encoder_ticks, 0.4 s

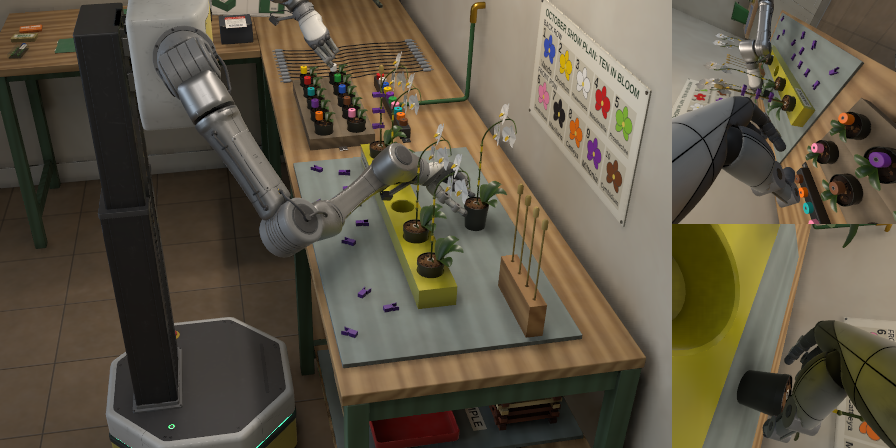R joints 25 36 -48 98 -6 -43 -6, 704 -201 72, 68 -39 -61, 50 87 0, 53, tips 11 3 134, 16 98 136, 7 47 81, -11 44 71. L joints 22 109 -47 138 102 -15 -66, 463 379 220, 50 4 -87, -8 100 0, 13, tips 16 -30 123, 18 -71 124, 7 -47 80, -11 -44 71. Torso joints 813. Base. Camera 133 -1901 1163, 12 83 -54, 99 -16 -2
2330,2459,1500,3166,1979,1553,1977,53,11,3,134,16,98,136,7,47,81,-11,44,71,2301,3284,1512,3622,3214,1882,1297,13,16,-30,123,18,-71,124,7,-47,80,-11,-44,71,813,0,0,2048

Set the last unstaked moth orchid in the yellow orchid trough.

2349,2463,1504,3121,2001,1594,1971,44,11,12,134,16,90,136,7,47,80,-11,43,71,2301,3285,1512,3623,3215,1883,1296,12,16,-30,123,18,-71,124,7,-46,80,-11,-44,71,813,0,0,2048
